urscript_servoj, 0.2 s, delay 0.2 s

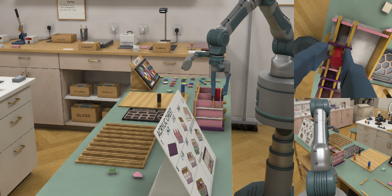R joints -62 42 81 0 57 145, 327 571 1018, 0 1 -100, 99 13 0, 31. Torso joints 235. Base. Camera 72 2250 1522, 31 -90 -30, -95 -33 -1
servoj([-1.0907, 0.7297, 1.4081, 0.0032, 0.9916, 2.5262])
rq_move(166)
set_torso([0.235])
set_base([0.000, 0.000, 0.0000])

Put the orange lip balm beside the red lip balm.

servoj([-1.0855, 0.7078, 1.3843, 0.0033, 1.0364, 2.5210])
